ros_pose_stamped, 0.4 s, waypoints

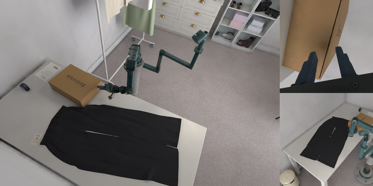R 397 -140 866, 15 -95 -28, 45 -19 87, 36. Camera 1076 474 2021, -56 -20 -81, -43 90 7
pose: {position: {x: 0.3968, y: -0.1399, z: 0.8659}, orientation: {x: 0.767, y: 0.230, z: -0.081, w: 0.594}}
gripper: {position: 0.0359}

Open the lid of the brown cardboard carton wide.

pose: {position: {x: 0.3962, y: -0.1459, z: 0.8625}, orientation: {x: 0.767, y: 0.224, z: -0.081, w: 0.596}}
